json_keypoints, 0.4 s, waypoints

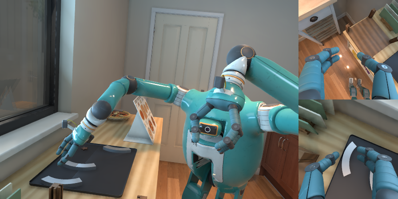R 696 -267 121, 46 -35 -82, -43 -89 14, 44, tips 0 -31 145, 12 30 146, -12 30 147. L 576 239 337, 54 4 -84, 6 -100 -1, 44, tips 0 31 145, 12 -30 146, -12 -30 147. Base. Camera 1006 453 496, -71 -69 -17, -70 70 10
{"right": {"points": [641.3, -225.4, 219.4, 709.8, -238.9, 116.7, 682.6, -295.9, 126.0], "thumb": [0.0, -31.0, 145.4], "index": [11.5, 29.8, 146.4], "middle": [-11.5, 30.2, 146.9]}, "left": {"points": [510.8, 234.1, 437.3, 577.4, 207.1, 336.1, 573.9, 270.6, 336.9], "thumb": [0.0, 30.9, 145.1], "index": [11.5, -29.9, 146.5], "middle": [-11.5, -29.6, 146.7]}, "base": [0.0, 0.0, 0.000]}

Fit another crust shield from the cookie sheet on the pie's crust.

{"right": {"points": [643.7, -222.5, 135.6, 710.9, -244.5, 33.4, 678.6, -298.9, 44.1], "thumb": [0.0, -31.1, 145.3], "index": [11.5, 30.0, 146.4], "middle": [-11.5, 30.4, 146.9]}, "left": {"points": [510.7, 234.1, 437.4, 577.3, 207.2, 336.2, 573.8, 270.4, 336.9], "thumb": [0.0, 30.3, 145.0], "index": [11.5, -30.0, 146.4], "middle": [-11.5, -29.5, 146.7]}, "base": [-0.2, -0.1, 0.000]}
